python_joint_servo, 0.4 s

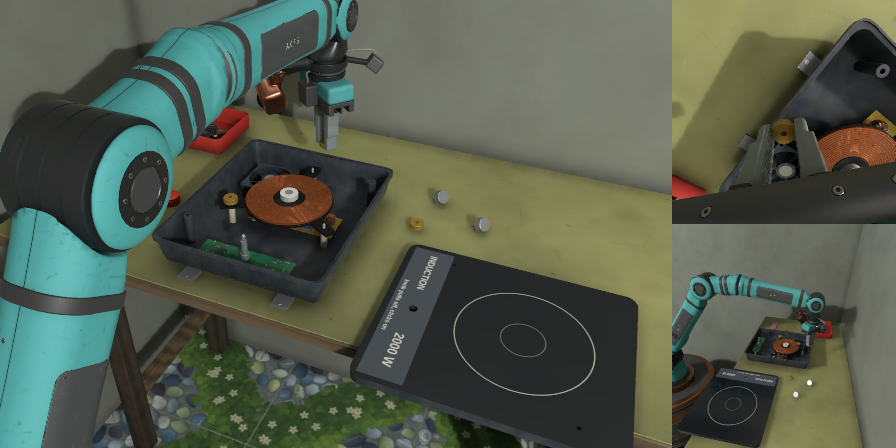R joints -23 29 68 0 83 -140, 870 348 88, 1 0 -100, -29 -96 0, 23. Base. Camera 175 -365 639, 57 56 -59, 71 -70 1
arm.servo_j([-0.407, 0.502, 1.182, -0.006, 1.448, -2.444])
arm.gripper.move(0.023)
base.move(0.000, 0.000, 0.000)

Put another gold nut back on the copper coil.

arm.servo_j([-0.421, 0.444, 1.310, -0.001, 1.381, -2.856])
arm.gripper.move(0.000)
